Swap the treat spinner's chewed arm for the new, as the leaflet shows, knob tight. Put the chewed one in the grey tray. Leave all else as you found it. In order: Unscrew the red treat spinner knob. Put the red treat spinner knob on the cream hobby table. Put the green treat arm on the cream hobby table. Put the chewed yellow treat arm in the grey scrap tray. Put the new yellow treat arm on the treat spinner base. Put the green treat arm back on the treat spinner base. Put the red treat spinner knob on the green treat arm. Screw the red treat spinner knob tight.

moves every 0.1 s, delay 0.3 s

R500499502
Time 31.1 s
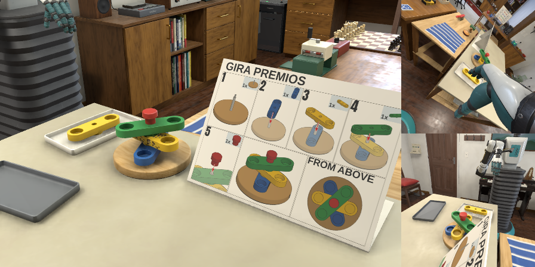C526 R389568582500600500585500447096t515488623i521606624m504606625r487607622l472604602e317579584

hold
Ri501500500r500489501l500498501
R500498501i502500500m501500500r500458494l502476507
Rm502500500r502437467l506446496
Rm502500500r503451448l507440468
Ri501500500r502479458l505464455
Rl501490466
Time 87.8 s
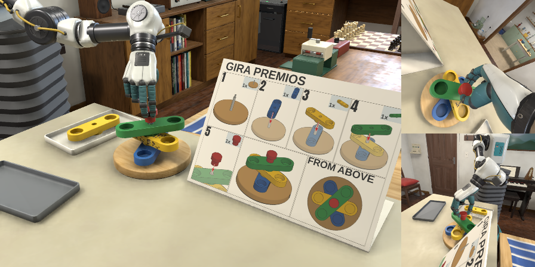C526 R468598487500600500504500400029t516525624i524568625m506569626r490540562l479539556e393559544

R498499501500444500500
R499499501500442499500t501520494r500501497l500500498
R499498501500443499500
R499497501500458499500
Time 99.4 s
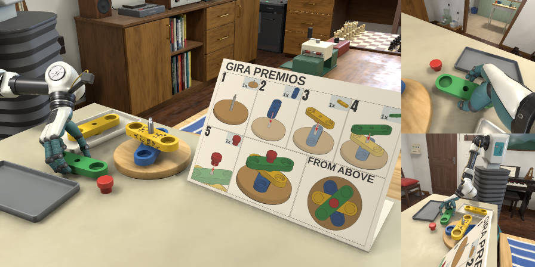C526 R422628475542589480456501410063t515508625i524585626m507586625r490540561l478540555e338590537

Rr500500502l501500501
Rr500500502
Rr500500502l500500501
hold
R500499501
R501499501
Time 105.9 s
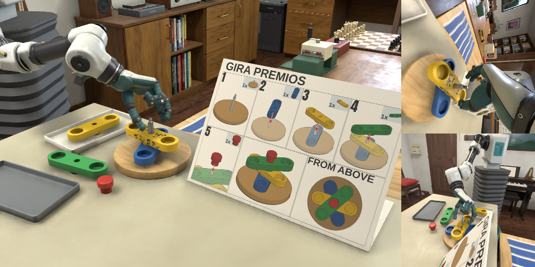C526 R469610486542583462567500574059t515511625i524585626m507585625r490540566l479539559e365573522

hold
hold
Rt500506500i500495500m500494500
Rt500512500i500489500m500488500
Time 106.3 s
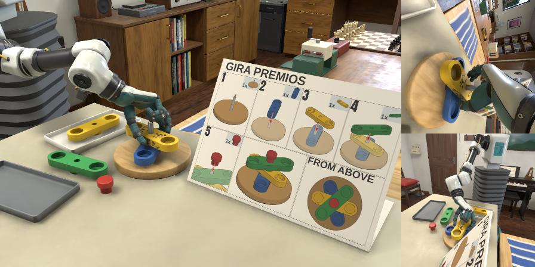C526 R469616486542583462568500574061t515509625i524585626m507585625r490540566l479539560e365574523

Rt500512500i500489500m500488500
Rt500510500i500490500m500497500
Rt500507499i499498500m500497499r500500499l500500499
Rt501516497i499495499m499493498r500500497l500500497
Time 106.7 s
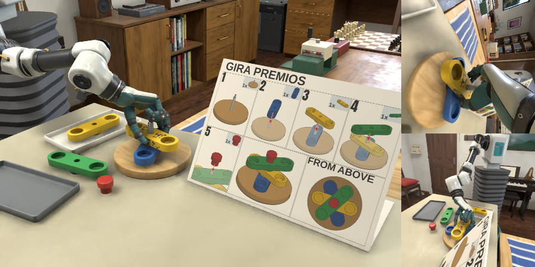C526 R469616486541583462568500574047t515515625i524577626m507577626r490540566l479539560e365574523

R499497502t502523495i499491498m499489497l501500497
R499486502t502522495r500500497
R499473502t502524494i499486497m500486496r500500497l501501497
R499461501r500500497
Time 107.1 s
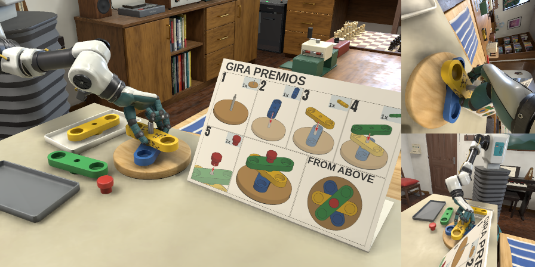C526 R469616486541583462568500574045t515517625i524577626m506577626r490540565l479539557e365574523

R499459501r500500497l500500498
R499462501i499487498r500500497l500500498
R499469501
R500481501r500501497l500501498
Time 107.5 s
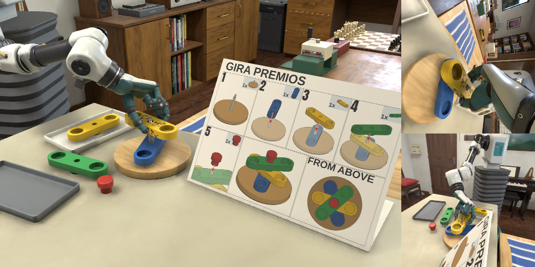C526 R469604486541583462568500574045t515517624i524576625m506576625r490540561l479540554e365573520

R500491501
hold
Rr500501499l500501499
hold
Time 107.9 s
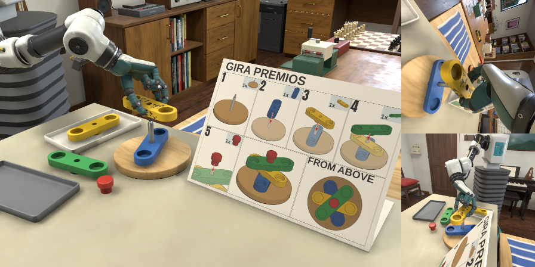C526 R469596486541583462568500574045t515517624i524576626m507576625r490541558l479540552e365571519

hold
Rr499501499
R499497502
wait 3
R488491495500497500500
R475486488500494500500
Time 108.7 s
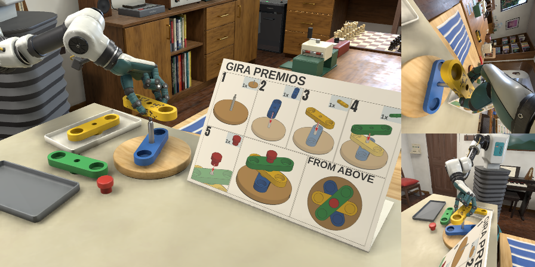C526 R469596486541583462568500574045t515517624i524576626m507576625r490542556l478541551e365571519

R460491479500493500500
R451501476500493500500
R447508474500493500500
R448511475500493501500
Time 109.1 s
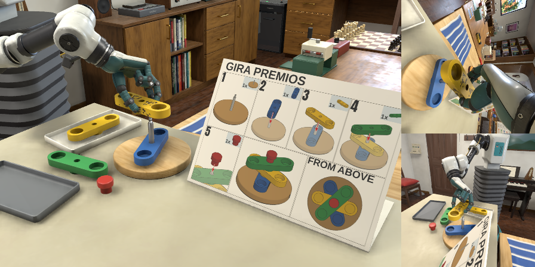C526 R461593481544583464563500578045t515517624i524576626m507576625r490542556l478542551e356569510

R449515475501494501500
R449516475501494501500
R448517475500494500500
R448517475500494500500
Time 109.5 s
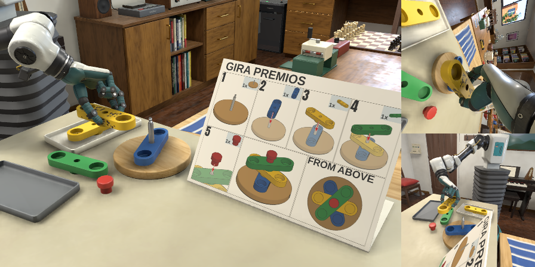C526 R440598471546583468556501583045t515517624i524576626m507576625r490542556l478541551e333558495

R449518475501494501500
R450517475501494501500
R451518476501493500500
R453517477500493500500
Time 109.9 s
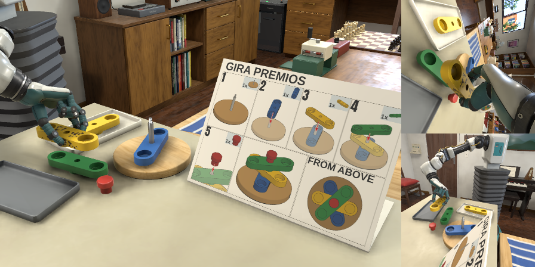C526 R417607459549583473548501588045t515517624i524576626m507576625r490542556l478541551e319538485

R459514481500493501500
R469509487500494501500
R483505495501496501500
R494501500
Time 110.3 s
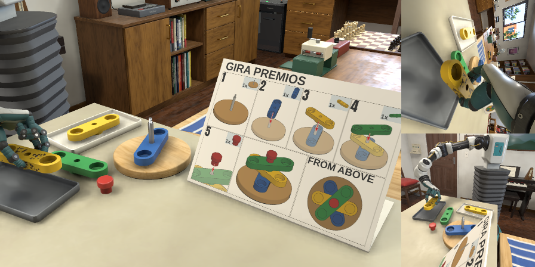C526 R401613451551583477540501591045t515517624i524576626m507576625r490542556l478541551e317532484

R499498502
hold
hold
R500507502
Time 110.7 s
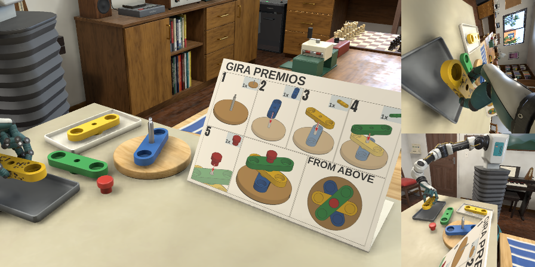C526 R397615449551584479537500593045t515517624i524576626m507576625r490542556l478541551e317534484

R500517503
R500521503
R500518502499500500500
R500516502
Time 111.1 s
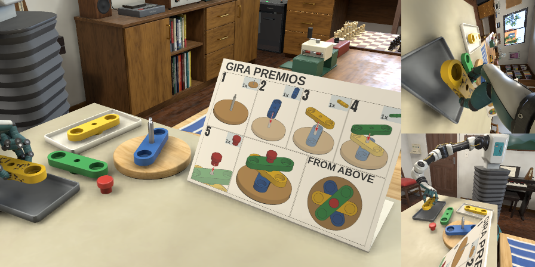C526 R397619449551584480537500593045t515517624i524576626m507576625r490542556l478541551e317538486

R500514502
R500508502
Rt500518497i499490499m500490498
Rt500506499i500497499m500496499
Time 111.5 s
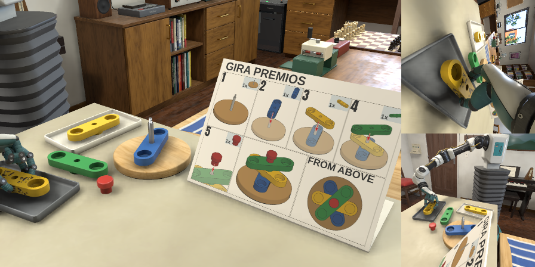C526 R397627449551584479537501593045t515517624i524576626m507576625r490542556l478541551e320547489

Rt500499500i500501500m500501500
Rt500497500i500503500m500503500
Rt500496500i500505500m500505500
Rt500493500i500508500m500508500r500499502l500500503
Rt500495500i500505500m500505500r500498506l500499503
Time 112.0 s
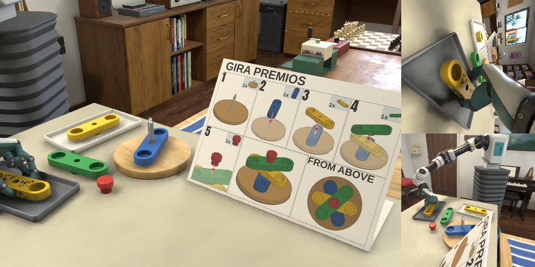C526 R397627449551584479537501593048t515515624i524577626m507577626r490542556l478541551e320548489

Rt500498500r500500505l501498506
Rr500500503l501499503
Rr500500502l500500503
Rr500500502l500500502
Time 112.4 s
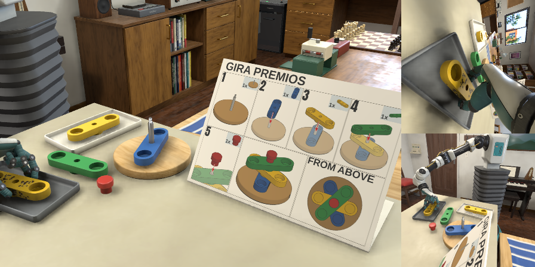C526 R397627449551584479537501593061t515509624i524584626m507584626r490541561l478540555e320548489

Rr500500502
Rr500500502
Rl501500501
R499491501t500497500i500503500m499503500
R499478501r500499501
R500471506500496500500t500498500m500502500l500499501
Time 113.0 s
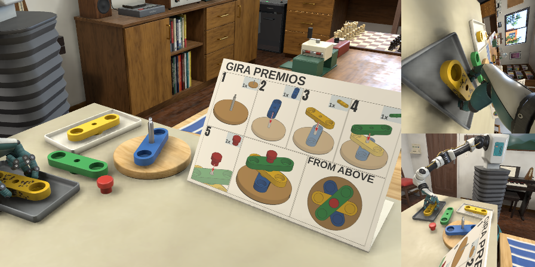C526 R397627449551584479537501593061t515509624i524584626m507585626r490541565l479540559e320548489

R500475515500489500500
R500482524500483500500
R501486532500481501500
R501490537500481501500
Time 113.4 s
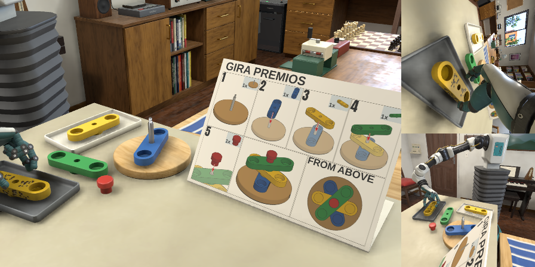C526 R397618453553584484528501596066t515506624i524587626m506587626r490540566l478539560e318539486

R501491541500481501500
R501492543501481501500
R501492545501481501500
R501493544500481500500
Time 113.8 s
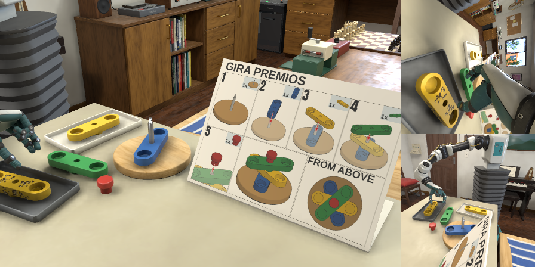C526 R398615468554584498502501600066t515506624i524587626m507587626r490540566l478539560e317535484

R501494544500481500500
R502494544500481501500
R503494543500481501500
R502495540500482501500
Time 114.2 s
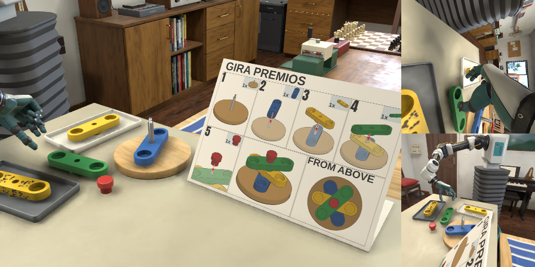C526 R398613484553584511478501598066t515506624i524587626m507587626r490540566l478539560e317535484

R502496535501482501500
R502497528501483501500
R502497518500486500500
R501498509500491500500
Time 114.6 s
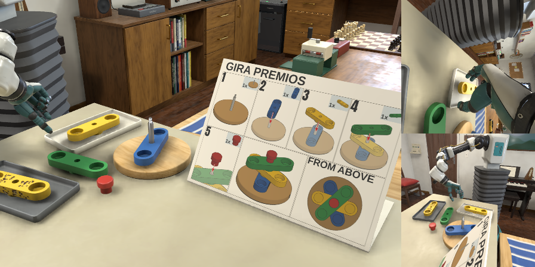C526 R399612500547585524454501589066t515506624i524587626m507587626r490540566l478539560e318545488

hold
hold
hold
hold
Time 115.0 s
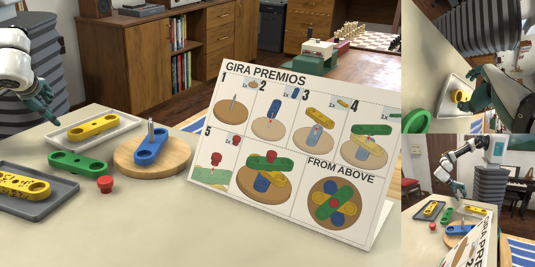C526 R399611505543585531442500581066t515506624i524587626m507587626r490540566l478539560e321552491

hold
R500499501
hold
R500499501
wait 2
B500500505
B500501518
B501502536
B501503551
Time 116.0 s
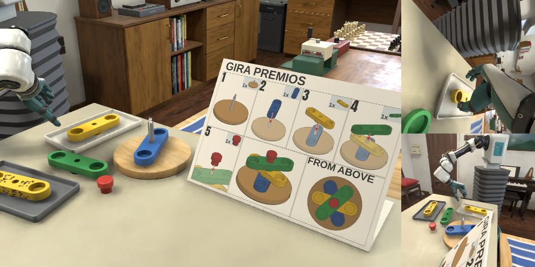C526 R400612506543585531441500581066t515506624i524587626m507587626r490540566l478539560e322552491

B501504559
B501504558
B501503549
R499499501 B501502533
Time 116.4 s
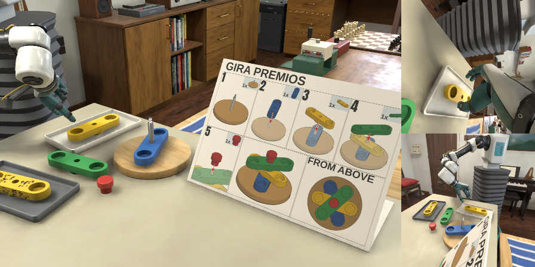C526 R414612517538585537431500572066t515506624i524587626m507587626r490540566l478539560e338552492

B501501515
hold
hold
hold
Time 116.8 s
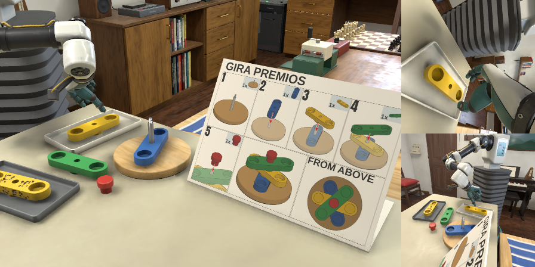C526 R424612527534585540424500565066t515506624i524587626m507587626r490540566l478539560e351553495

hold
hold
R499505502
R499511502
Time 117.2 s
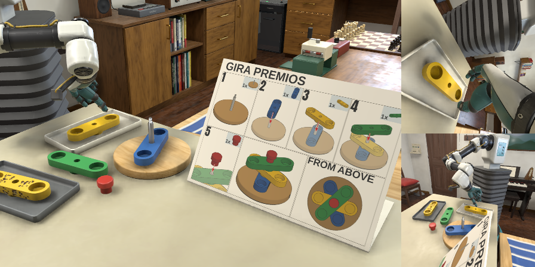C526 R424612527534585540424500565066t515506624i524587626m507587626r490540566l478539560e351553495

R499509502
hold
R499499500499500500500
hold
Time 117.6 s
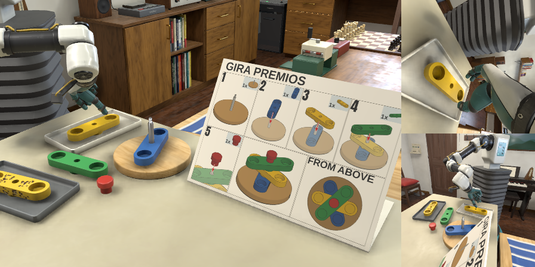C526 R423615528534585540424500565066t515506624i524587626m507587626r490540566l478539560e351556496

hold
R500508501t500501500i500499500m500499500
R500517501i500501500
R500521501t500506500i499498500m500497499l500500499
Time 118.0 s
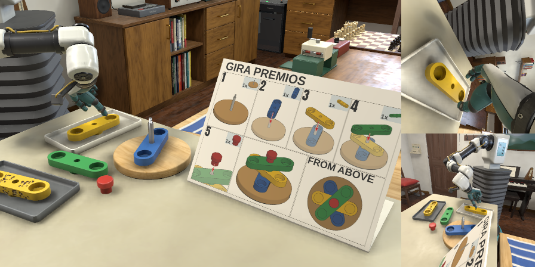C526 R423615527534585540424500565066t515506624i524587626m507587626r490540566l478539560e351555496

R500519501t500501500i500501500m500499500l501500500
R499518501t500506500i500497500m500497500r500500499l501500499
R499516501t500498500i500499500m500501500r500500501l501500500
R500509501t500498500m500501500
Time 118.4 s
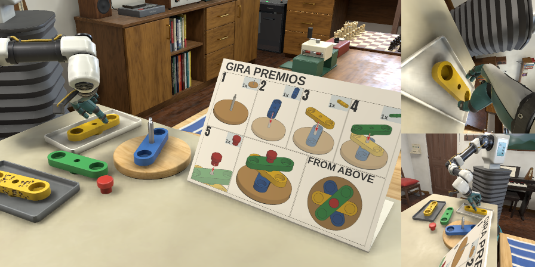C526 R423623527534585540424500565061t515510624i524587626m506585625r490540566l479539559e351562501

Rr500500501
hold
Rt500506500i500495500m500494500
Rt500512500i500489500m500488500
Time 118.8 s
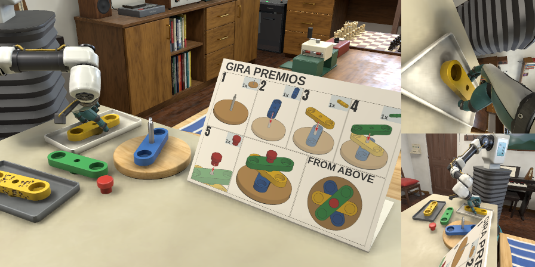C526 R423628527534585540424500565062t515509624i524585626m506585625r490540566l479539559e352566504

Rt500512500i500489500m500488500
Rt500510500i500489500m500493500
Rt501507499i500498499m500498499r500500499l500500499
Rt501516497i499495499m499494498r500500497l500500498
R500497500t502524495i499492498m499491497l501500497
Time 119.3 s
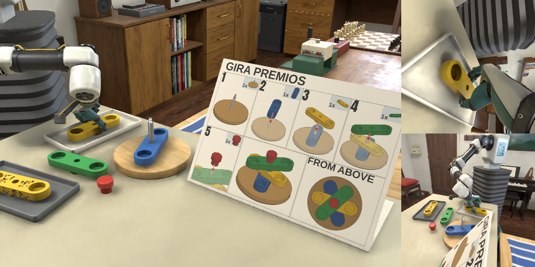C526 R423628527534585540424500565046t515515625i524576626m507576626r490540566l479539559e352566504

R500486501t502522495i499490498r500500497
R500475501t501524495i499487498m500486497r500500497l501500497
R499471501t501523495m500486496r500500497
R499474501r500500497l500500498
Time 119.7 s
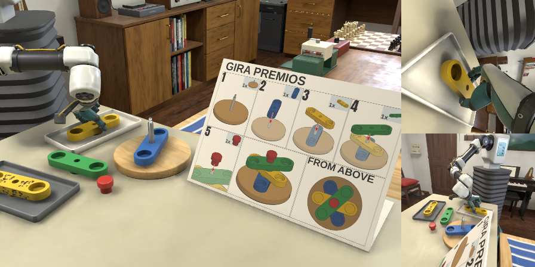C526 R423627527534585540424500565045t515517624i524577626m506577626r490540564l479539557e352564503

R499483502r500501497l500500498
R500492502
Rr500501498l500501498
hold
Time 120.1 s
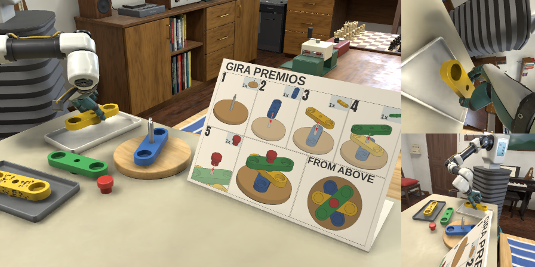C526 R423617527534585540424501565045t515517624i524577625m506576625r490540560l479539554e351557497

hold
R501497499500505500500r500501498l500501499
R504495497500511500500
R508491493499516500500
